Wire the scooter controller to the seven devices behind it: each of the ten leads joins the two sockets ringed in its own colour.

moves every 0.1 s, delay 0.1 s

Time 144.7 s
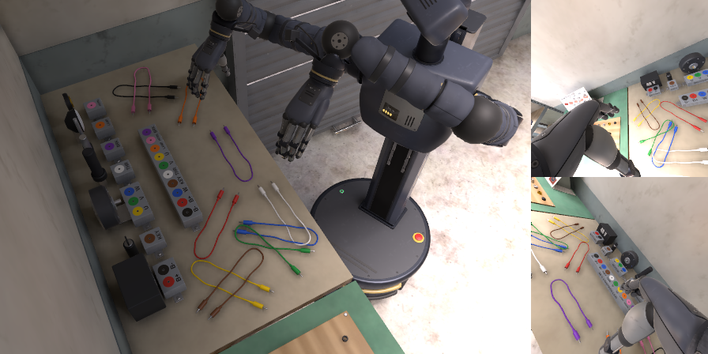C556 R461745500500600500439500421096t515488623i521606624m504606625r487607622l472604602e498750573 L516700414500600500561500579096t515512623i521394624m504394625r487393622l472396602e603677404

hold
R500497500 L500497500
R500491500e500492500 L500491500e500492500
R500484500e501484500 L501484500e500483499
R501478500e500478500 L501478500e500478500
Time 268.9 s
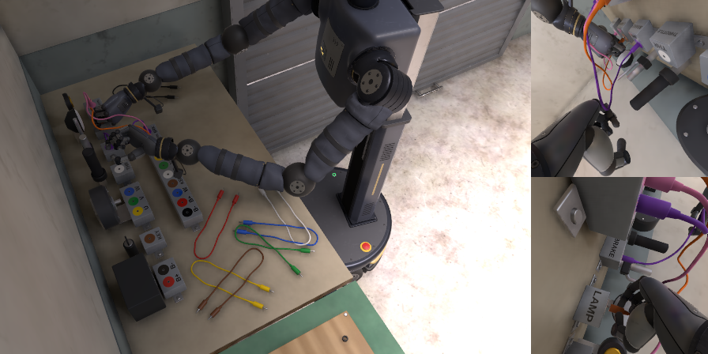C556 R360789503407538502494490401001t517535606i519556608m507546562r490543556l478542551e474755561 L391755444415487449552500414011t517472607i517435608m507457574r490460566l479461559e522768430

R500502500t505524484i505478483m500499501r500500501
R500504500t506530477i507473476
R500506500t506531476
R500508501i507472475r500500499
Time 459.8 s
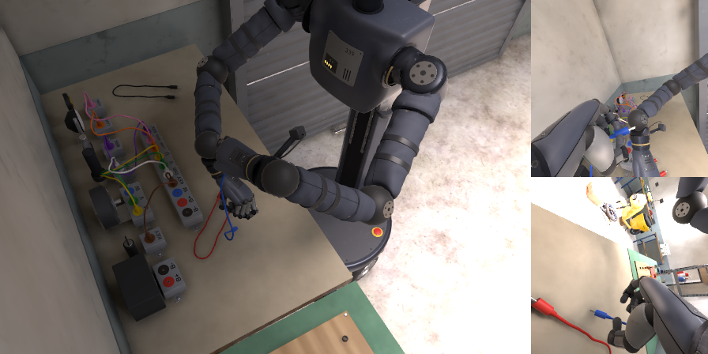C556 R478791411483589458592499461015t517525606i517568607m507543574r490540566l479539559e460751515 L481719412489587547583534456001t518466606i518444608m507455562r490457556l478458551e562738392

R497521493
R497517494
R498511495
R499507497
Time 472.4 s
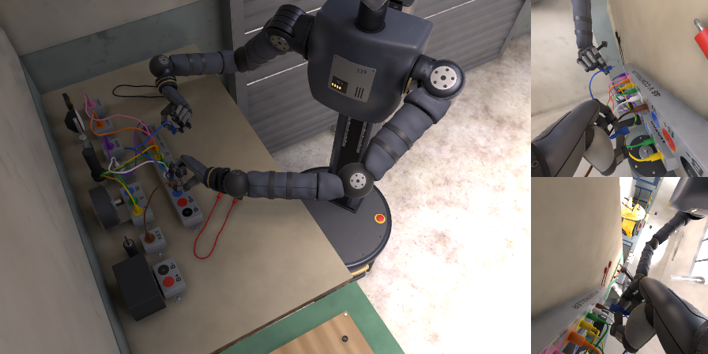C556 R428779483472536411595500470002t518534606i519556607m507545563r490543556l478542551e482782568 L430778436409536477528510405001t518465606i518443608m507455562r490457556l478458551e558756422

R512493507
R512493506
R507496503
R502499501
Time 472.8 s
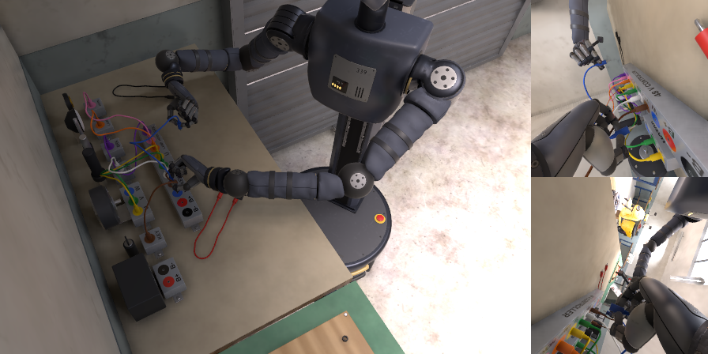C556 R432776486471536411595500469002t518534606i519556607m507545563r490543556l478542551e485782570 L430778436409536477528510405001t518465606i518443608m507455562r490457556l478458551e558756422

hold
hold
hold
L501505500499500500500
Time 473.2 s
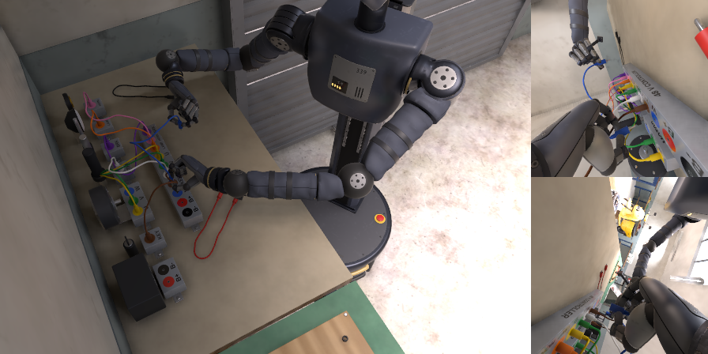C556 R432776486472536411595500470002t518534606i519556607m507545563r490543556l478542551e485782570 L430778436409536477528510405001t518465606i518443608m507455562r490457556l478458551e558756422

L501511500498500499500e500500500
L501513501497500499500e499499500
L501512500497500499500e499500501
L501512501497500499500e499501502
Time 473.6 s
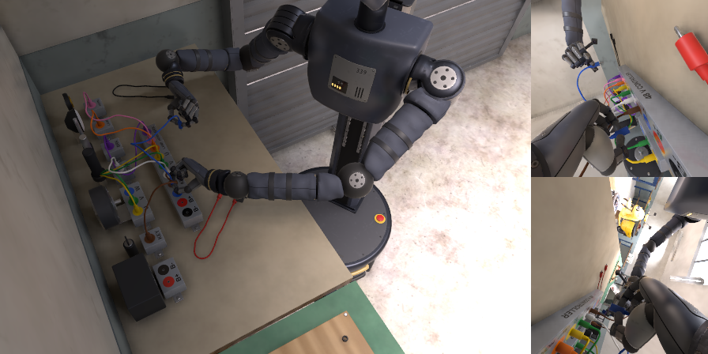C556 R432776486472536411595500470002t518534606i519556607m507545563r490543556l478542551e485782570 L430783436410536476528506404001t518465606i518443608m507455562r490457556l478458551e558756422

L501512501e499501501
L501509501499500500500e499500500
L501506500
L500504499
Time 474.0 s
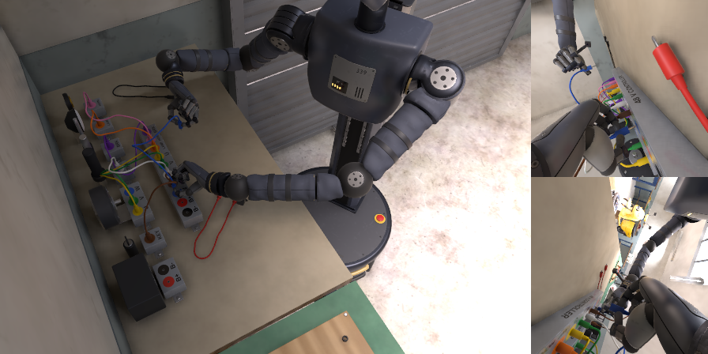C556 R432776486472536411595500470002t518534606i519556607m507545563r490543556l478542551e485782570 L431787437410536475528504404001t518465606i518443608m507455562r490457556l478458551e557757423

L500504500
L501503501
L502503501
L502504500i502508496m500500501
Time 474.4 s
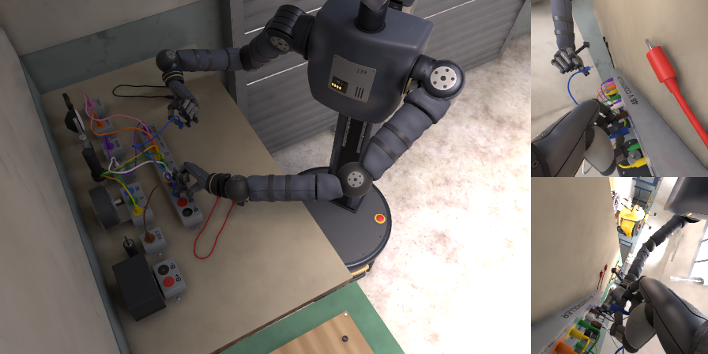C556 R432776486472536411595500470002t518534606i519556607m507545563r490543556l478542551e485782570 L431789437410536475528504404001t517465606i518443608m507455562r490457556l478458551e558758423

L502505499t502491496i502509495
Lt502489495i502511494
Lt502488493i502512492
Lt502486492i502514491
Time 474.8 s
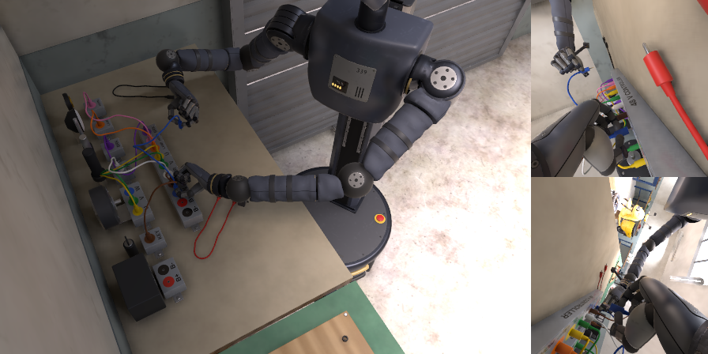C556 R433776486472536411595500470002t518534606i519556607m507545563r490543556l478542551e485782570 L431789437410535475528504404001t517465606i519443608m507455563r490457556l478458551e558758423

Lt503485491i503515490
Lt503485492
hold
hold
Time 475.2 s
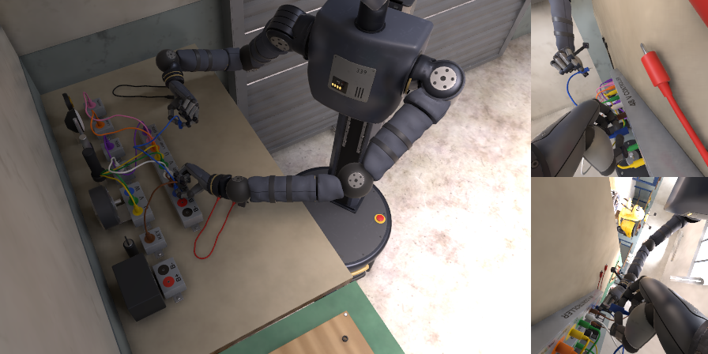C556 R432776486472536411595500470002t518534606i519556607m507545563r490543556l478542551e485782570 L431790437410536475528504404001t517465606i519443608m507455563r490457556l478458551e558758423

hold
hold
L500502500t504478485i505522484
L500504500t505472479i506526477
L500506498t506471478i507527476
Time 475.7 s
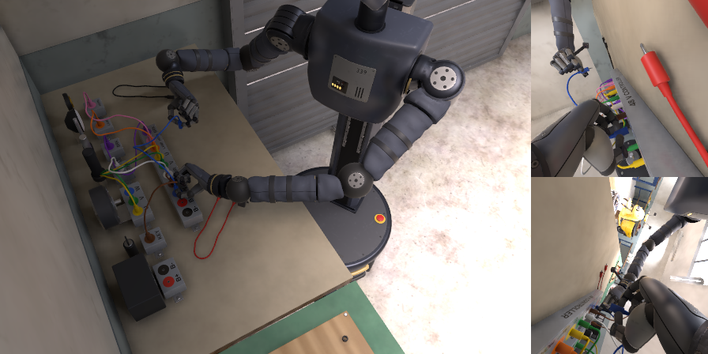C556 R432776486472536411595500470002t518534606i519556607m507545563r490543556l478542551e485782570 L431790437410536475528504404001t517465606i519443608m507455563r490457556l478458551e558758424

L500508497t506470477i507528475
L501511497500500499500
L502513498t506472478
L501514498
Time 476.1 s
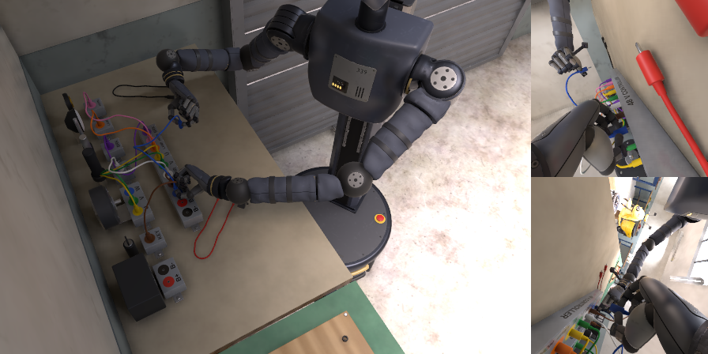C556 R433776486472536411595500470002t518534606i519556607m507545563r490543556l478542551e485782570 L431791436410535475528504404000t516463605i518442608m507455563r490457556l478458551e558760425

L500515497e499503504
L500515496e498502504
L500517495e499504505
L500517495e500505505
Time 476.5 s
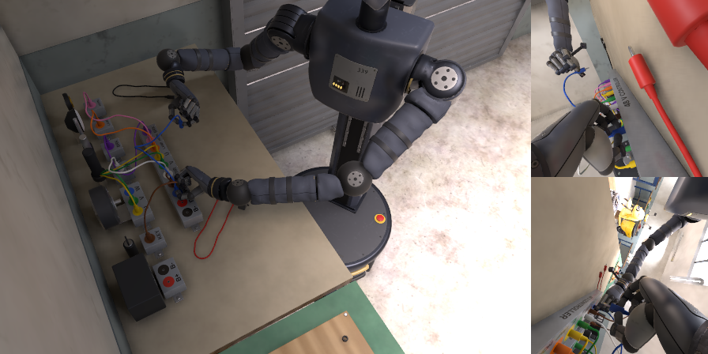C556 R433776486472536411595500470002t518534606i519556607m507545563r490543556l478542551e485782570 L431792436410535475528504404000t515462605i518441608m507455563r490457556l478458551e557759426

L500516496e500505504
Le500505503
hold
hold
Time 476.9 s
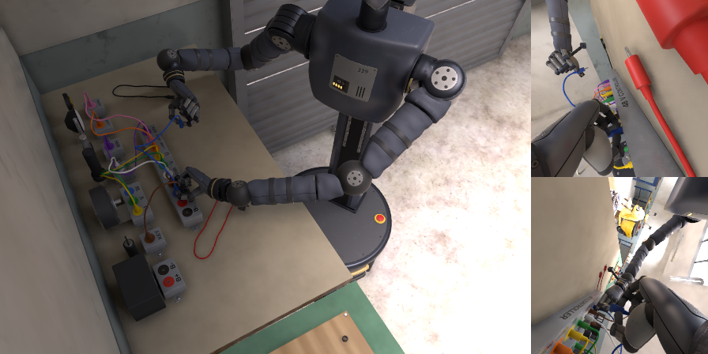C556 R433776486472536411595500470002t518534606i519556607m507545563r490543556l478542551e485782570 L431793436410535476528504404000t513461604i518441608m507455563r490457556l478458551e557760426

hold
L499505499t505485491i504518490
L499497502t500500499i500501500
L499496502t500501500i500499500
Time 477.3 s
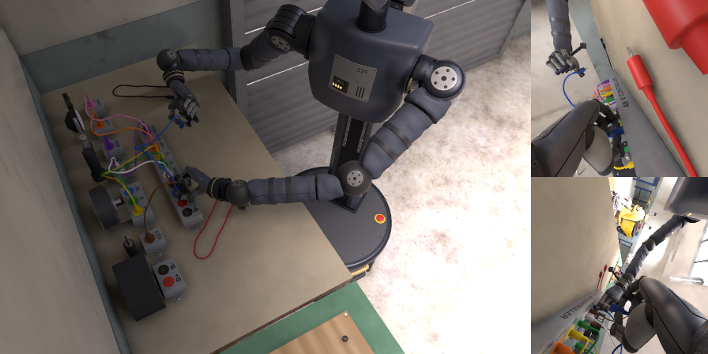C556 R433776486472536411595500470002t518534606i519556607m507545563r490543556l478542551e485782570 L431792437410536475528504404000t513463604i518441608m507455563r490457556l478458551e557759424

R500498499 L499496501t499502500i499497500
R500490499 L502494502t499503500i499497500
R497479497 L506493503i500498500
R493464492 L512491503
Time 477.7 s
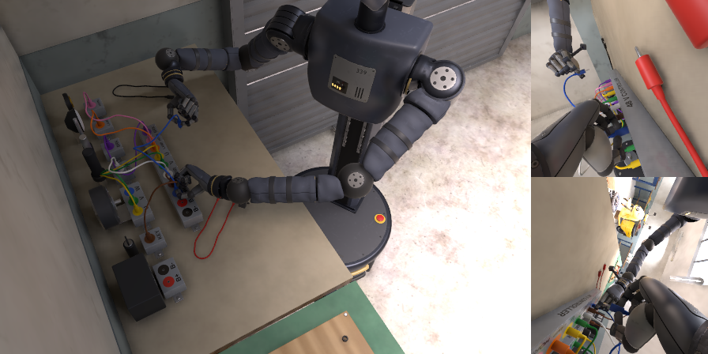C556 R432772485472536411595500470002t518534606i519556607m507545563r490543556l478542551e483781570 L432790437410536475528503404005t513466604i518438608m507455563r490457556l478458551e559757422

R490452486 L517486504t501501501m500501503r500501502l500501501
R484451476499500499500e459478491 L522478505t503502501m500501506r500502505l501502505
R478458468e455473486 L525474506499500502500t504502502m500500506r500501504l500501503
R471471460499500499500e456473480 L524474507497499510500m500500506r500503504l501502505
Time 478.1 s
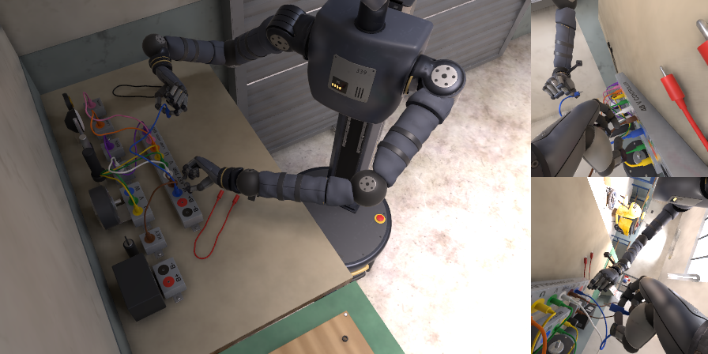C556 R425752475472536411595499470002t518534606i519556607m507545563r490543556l478542551e465772565 L442781440410535474528503404006t515468605i518437608m507456568r490458560l478460554e566746409

R467483455499500499500 L520475508494497519500t502500501m500501505r500502504l501501504
R465493452499500499500 L515474508492496523500t501500500i500501499m500501504e523528499
R465501451499501499500 L510473509491495525500t501500500r500500502e521545512
R466512453 L505471509491494525500r500500502l500500502e513545519
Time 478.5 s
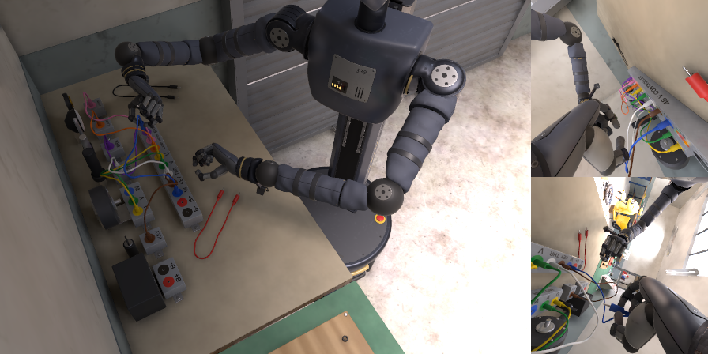C556 R410747454473536411595496470002t518534606i519556607m507545563r490543556l478542551e449760552 L448768443406501467533502406006t517468606i518438608m507457573r490460564l479461558e575755407

R468522457 L502468511490493524500e503532519
R476531467499500499500 L498463514492493517500e492509511
R485537477 L495460516495493510500r500499501e483486501
R490539484 L493460516497493505500t500504500i500496500e477470495
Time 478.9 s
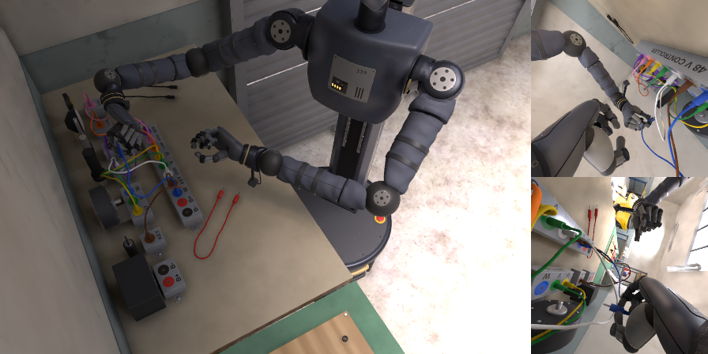C556 R399759439474536410595495470002t518534606i519556607m507545563r490543556l478542551e445761536 L448751448413473459542501409006t517468606i518438607m507456574r490460566l479461560e572760412

R495536491 L494465514501494498500e474451490
R498533495t500508496i501491496 L495468512504494492500t500503500e473434489
R499529497 L496472510504495490500e477435494
R499521498 L496478509504497491500
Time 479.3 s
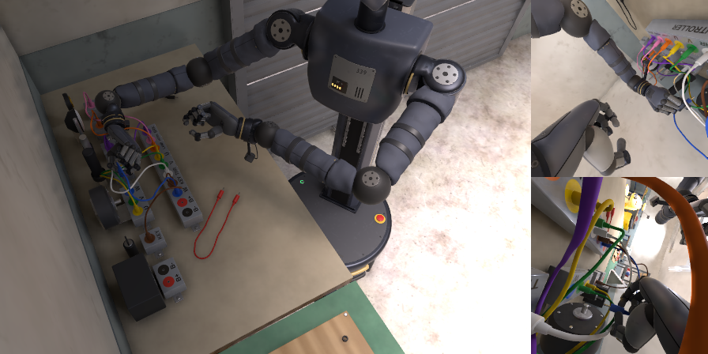C556 R397774436474535410595495470001t517534606i518556608m507545563r490543556l478542551e447765531 L445737453415481451550500414011t517472606i518434608m507456574r490460566l479461560e562735408

R500513499 L498485506503498494500
R501506500
L500499500501500499500
hold
